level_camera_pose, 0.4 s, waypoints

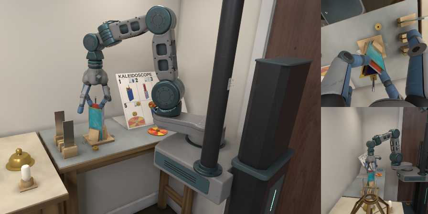R -258 339 990, 0 100 0, -92 0 40, 33, tips 0 -24 157, 99 0 156, 0 27 157, -97 0 156. Base. Camera 518, 2 32 95, 100 -7 0
R435585498500600500408500540033t500500500i500500500m500500500r500500500 B500500500

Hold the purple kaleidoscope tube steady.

R436585498500600500408500540040t500495500m500505500
